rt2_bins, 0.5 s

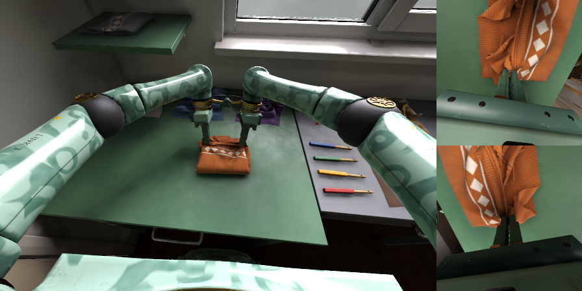R 532 -70 796, -41 9 -91, 91 2 -41, 4. L 533 65 798, -42 -9 -90, -91 5 41, 4. Base. Head 3 55. Camera 181 4 1263, 57 3 -82, 5 -100 0

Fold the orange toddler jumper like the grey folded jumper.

0 130 128 130 128 127 128 222 129 128 130 129 127 128 222 128 128 128 128 128
